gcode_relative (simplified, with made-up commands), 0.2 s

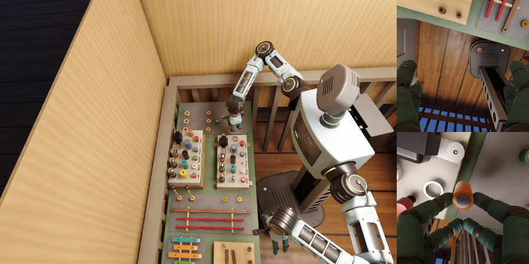R 327 -317 933, 0 0 -100, 9 -100 0, 19, tips 19 -17 131, 19 18 130, -19 7 127, -19 -6 127. L 340 300 1119, 0 0 -100, 0 -100 0, 112, tips 19 66 131, 19 -66 131, -19 -66 131, -19 66 131. Base. Camera 534 432 2176, 0 -53 -85, -97 19 -12

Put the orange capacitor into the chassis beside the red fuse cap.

T1 G91 G1 X-4.6 Y21.5 Z-3.0 A0.1 B0.1 C1.5 S4.2
